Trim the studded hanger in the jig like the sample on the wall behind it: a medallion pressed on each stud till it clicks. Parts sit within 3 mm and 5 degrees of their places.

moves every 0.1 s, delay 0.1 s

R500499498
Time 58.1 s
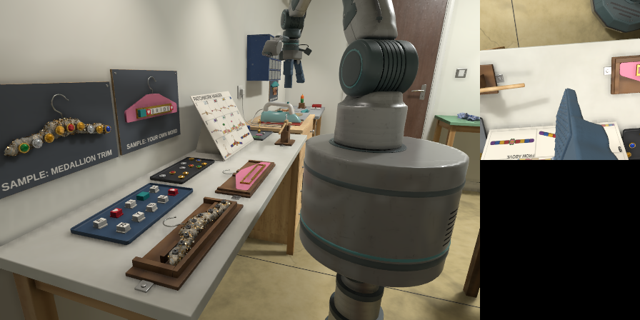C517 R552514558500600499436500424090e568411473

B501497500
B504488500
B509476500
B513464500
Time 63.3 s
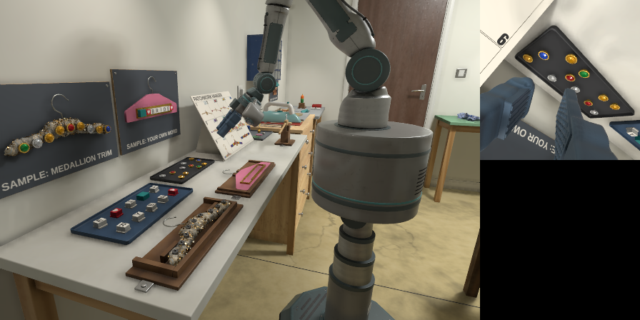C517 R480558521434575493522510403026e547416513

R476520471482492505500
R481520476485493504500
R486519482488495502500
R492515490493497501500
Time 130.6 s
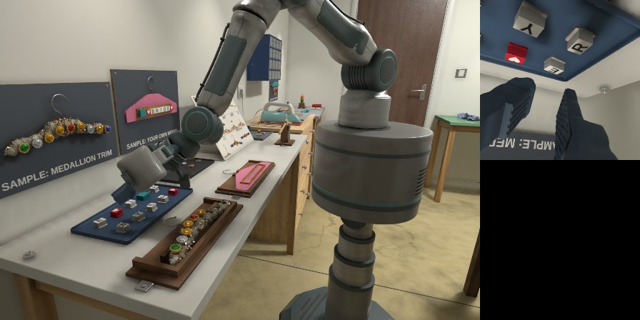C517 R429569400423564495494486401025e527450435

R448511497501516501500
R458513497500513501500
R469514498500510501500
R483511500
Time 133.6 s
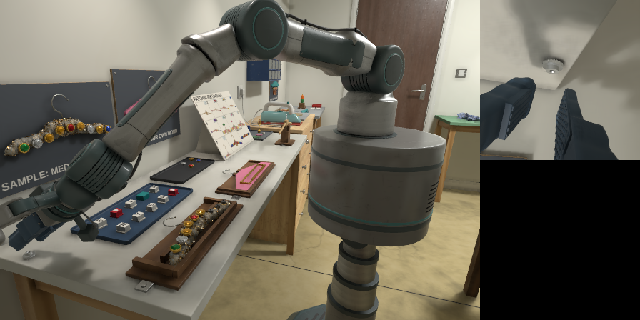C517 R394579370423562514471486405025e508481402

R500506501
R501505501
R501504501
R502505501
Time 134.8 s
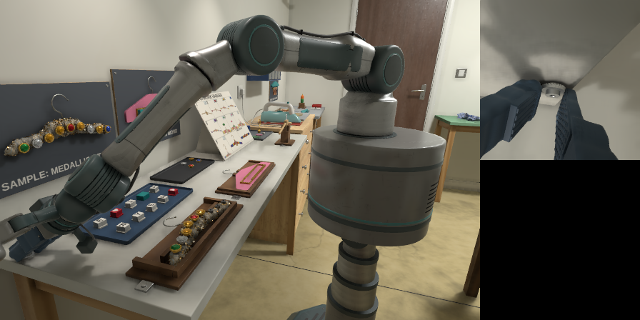C517 R393585371423563514471486405019e507487402

R502497501
R502490501
R502483502
R504476509
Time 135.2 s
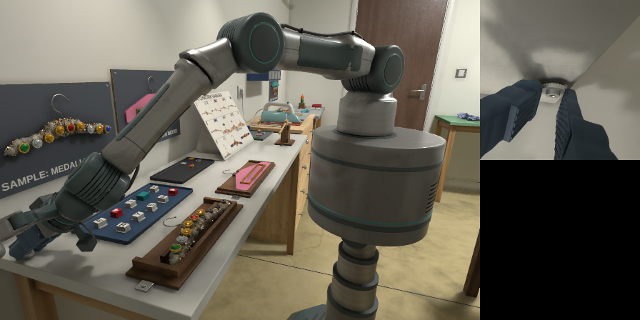C517 R393583371423562514471486405019e507486403

R508475518
R513475532
R518477542
R521479549
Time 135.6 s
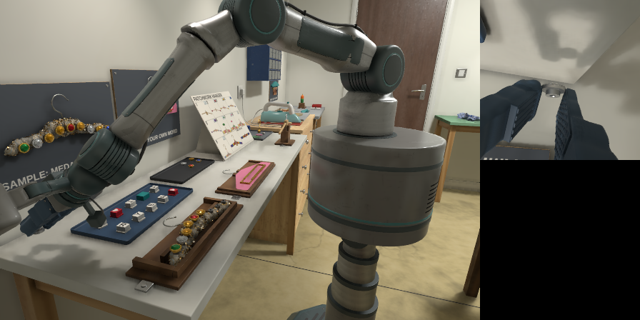C517 R396574380423562514472486405019e508473406

R521483551
R521486552
R521487552
R522487553
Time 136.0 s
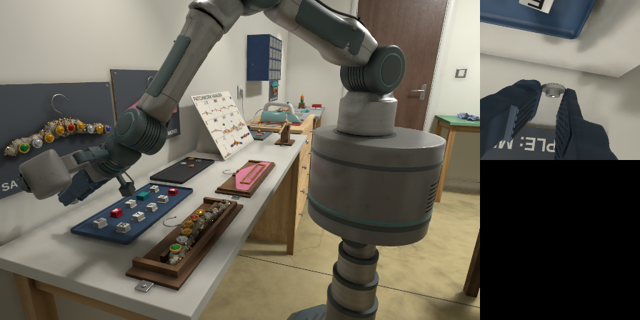C517 R404568400423562513472486405019e509456416

R521488553
R521490553
R521491552
R521491553
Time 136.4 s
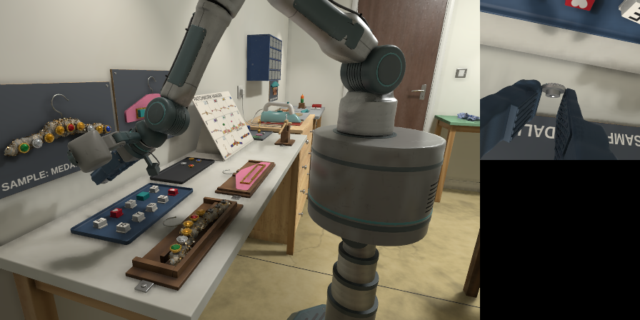C517 R412564421423563513472486405019e511444428

R521492553500500500500
R522493553
R522493552
R521493552
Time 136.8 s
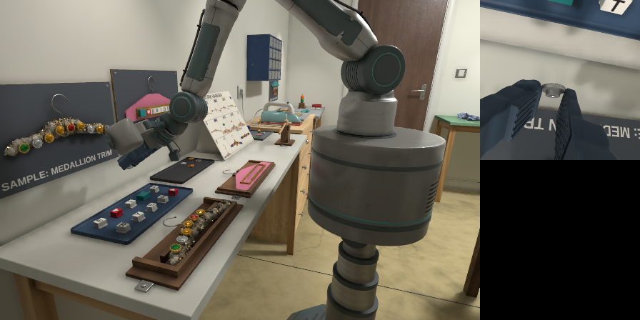C517 R421561442423563513472485405019e512437440

R521494552501500500500
R521495553
R522496553
R522497553
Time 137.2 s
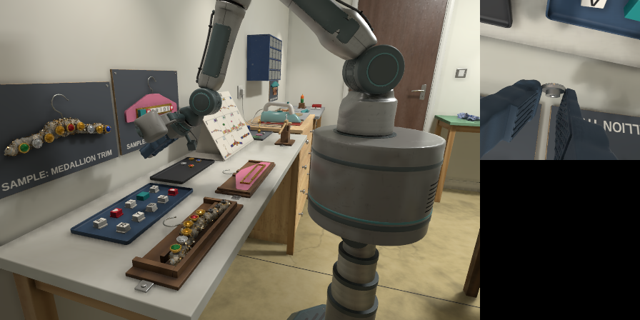C517 R429559464423563513473486405019e515432454

R522498552
R521500552
R521502551
R518505543
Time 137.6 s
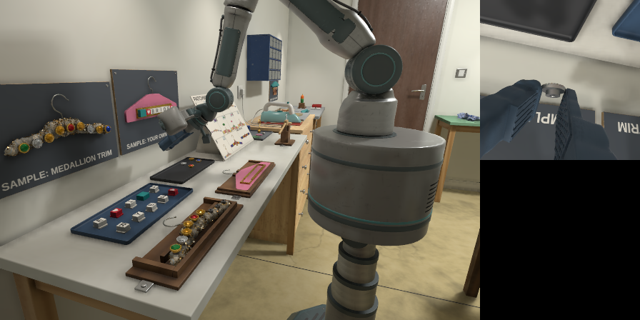C517 R437559485423563513472486405019e517429469

R514507532
R508507518
R504505508
R502502502
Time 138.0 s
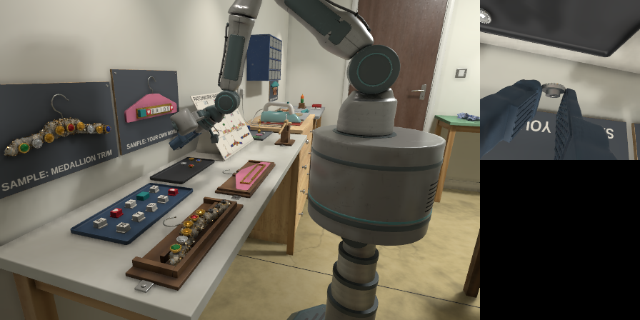C517 R441562496423563513472486405019e518431479

hold
R501499500
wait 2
R501498500488510503500
R501498500475519505500
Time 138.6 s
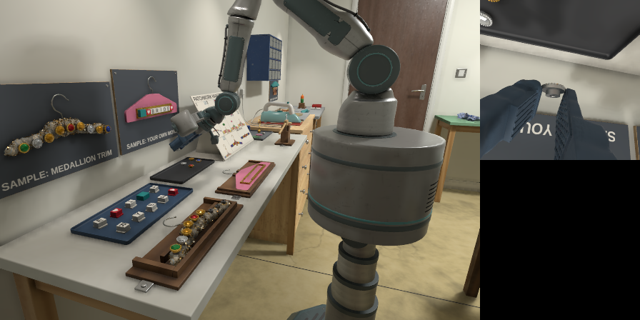C517 R441563497423563514472486405019e518432480

R502499500469524506500
R502499501469525506500
R502499500469525506500
R501498500469525506500
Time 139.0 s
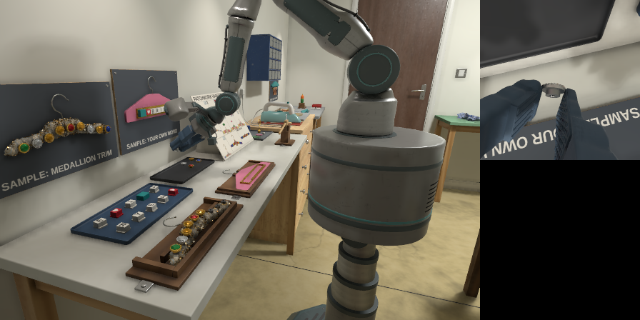C517 R441563497423562513448451430019e518432480

R501498500469525506500
R501498500469525506500
R501498500469524506500
R501499500469524506500
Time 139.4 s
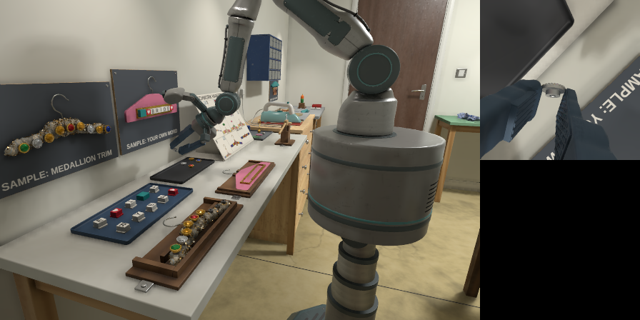C517 R441563497423562513437426478019e518432480

R501499501469525505500
R502499500469525505500
R502498500469525506500
R502498500469525506500
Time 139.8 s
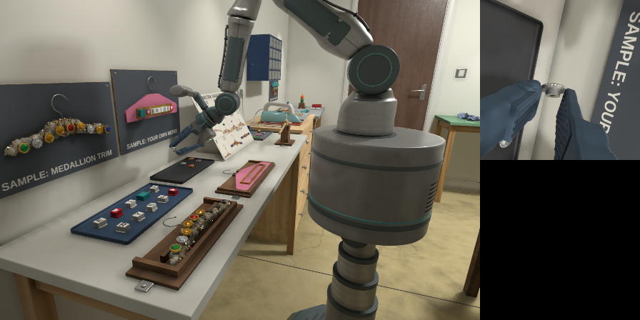C517 R441563497423562513444424534019e518432480

R501498500469525505500
R501498500469525505500
R501498500470525506500
R501500500471524506500
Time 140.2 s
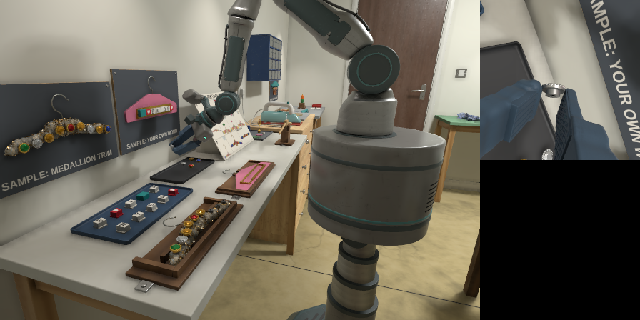C517 R441563497423562513470446579019e518432480

R501504500481519505500
R502509500492513504500
R503511500499513504500
R504510501500515505500
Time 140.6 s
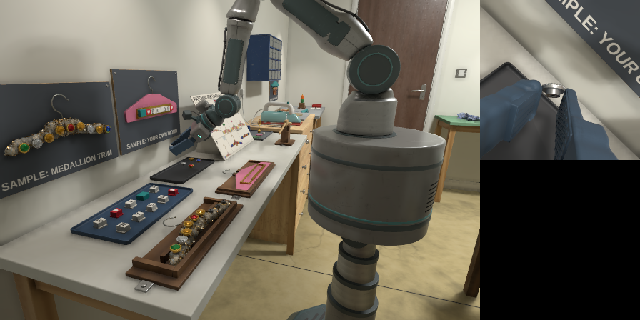C517 R441565497422561517497470595019e515434479

R504508501499518506500
R504507501499519506500
R504506501499519506500
R504505501499519506500
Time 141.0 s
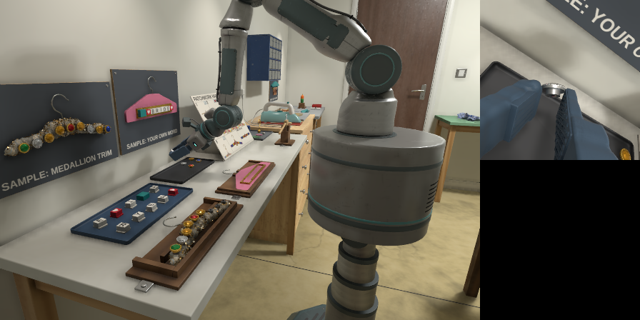C517 R442569497424556534522472594019e509440472

R505505501499519506500
R504504500500519506500
R505505500500519506500
R505505500499519506500
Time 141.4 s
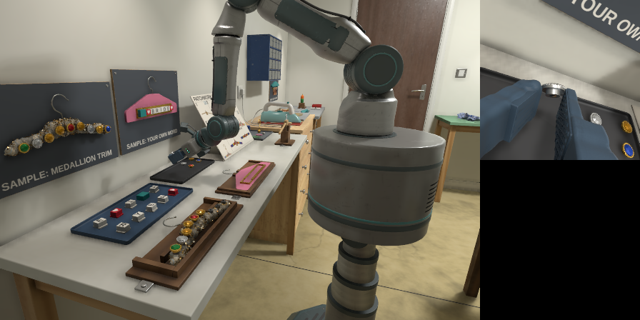C517 R443572497432550553548476584019e504446462

R506505501499519506500
R505504500499519506500
R505505500499519506500
R506506500499519506500
